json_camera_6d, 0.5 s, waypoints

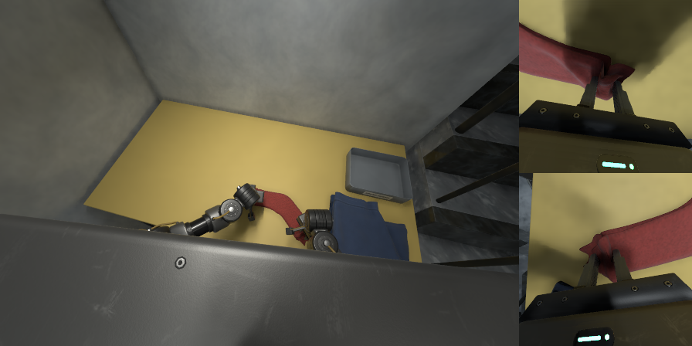R 189 254 783, 0 49 87, -43 -79 44, 27. L -31 100 867, 6 8 99, -99 -12 7, 28. Base. Camera 1623, 0 -49 -87
{"right": {"position": [0.189, 0.254, 0.783], "rotation": [-0.901, 0.381, -0.208, -0.435, -0.786, 0.440], "gripper": 0.027}, "left": {"position": [-0.031, 0.100, 0.867], "rotation": [-0.128, 0.989, -0.069, -0.990, -0.123, 0.074], "gripper": 0.028}, "base": [0.000, 0.000, 0.000]}

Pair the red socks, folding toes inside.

{"right": {"position": [0.186, 0.249, 0.787], "rotation": [-0.901, 0.379, -0.213, -0.434, -0.785, 0.441], "gripper": 0.017}, "left": {"position": [-0.024, 0.100, 0.868], "rotation": [-0.131, 0.989, -0.069, -0.989, -0.125, 0.073], "gripper": 0.018}, "base": [0.000, 0.000, 0.000]}
